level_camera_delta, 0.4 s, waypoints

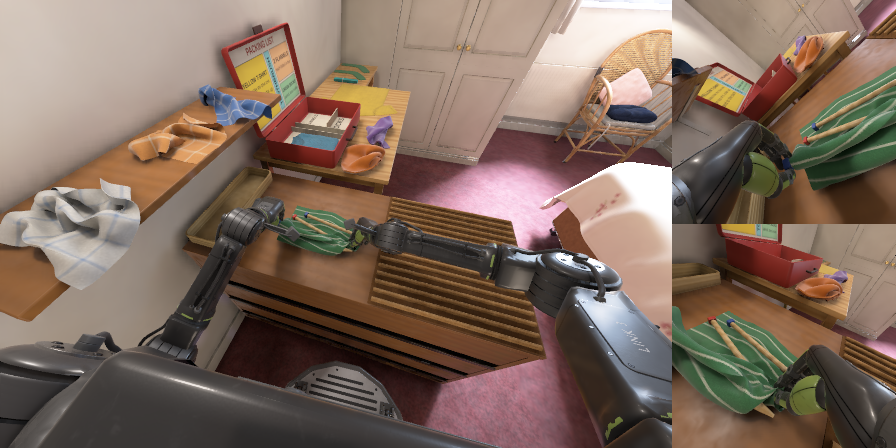R 55 593 423, -38 92 5, 11 -1 99, 0, tips 15 37 125, 21 51 126, 3 47 126, -12 47 122, -28 49 109. L -181 527 448, -11 95 28, -20 25 -95, 8, tips 15 -34 124, 21 -62 127, 4 -54 124, -13 -52 122, -28 -54 109. Base. Head 12 50. Camera 1315, 0 77 64, 100 0 0

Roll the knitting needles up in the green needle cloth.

R501500497500497502500t500508498i500493498m501497498r500500500l500500500 L500507465498490498492t501489497i499511497m500500500r500499500l500499500 B500500500 E499500
